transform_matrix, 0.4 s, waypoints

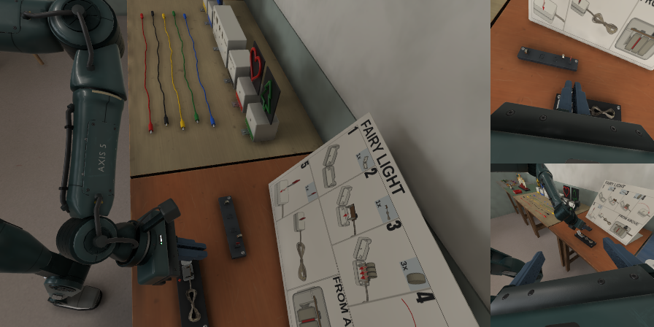R 373 -196 1070, 28 90 -35, 95 -22 21, 110. L 552 143 865, 66 28 -69, 39 -92 0, 4. Base. Camera 606 -29 1390, 0 61 -79, 98 15 12
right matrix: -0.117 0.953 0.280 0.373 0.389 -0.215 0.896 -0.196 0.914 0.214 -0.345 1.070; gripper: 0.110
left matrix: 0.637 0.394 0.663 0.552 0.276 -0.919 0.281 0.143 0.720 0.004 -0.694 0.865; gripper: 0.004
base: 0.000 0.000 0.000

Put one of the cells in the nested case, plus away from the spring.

right matrix: -0.117 0.953 0.280 0.373 0.389 -0.215 0.896 -0.196 0.914 0.213 -0.345 1.070
left matrix: 0.648 0.395 0.651 0.535 0.277 -0.919 0.282 0.111 0.709 -0.002 -0.705 0.859; gripper: 0.000
